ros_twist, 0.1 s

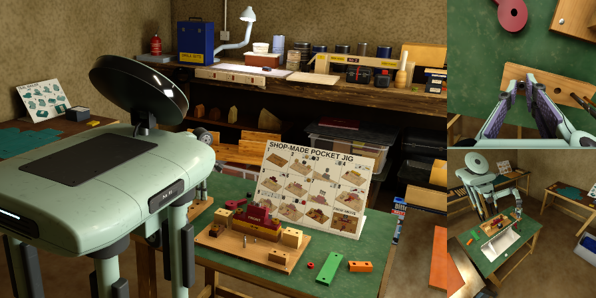R 683 152 890, 0 -1 -100, -96 -27 0, 16. Base. Camera -629 -658 1691, 82 45 -36, 49 -87 2

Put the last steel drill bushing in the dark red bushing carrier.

twist: {linear: {x: 0.000, y: 0.000, z: 0.075}, angular: {x: 0.00, y: 0.00, z: 0.00}}
gripper: {position: 0.000}
cmd_vel: {linear: {x: 0.000, y: 0.000}, angular: {z: 0.00}}
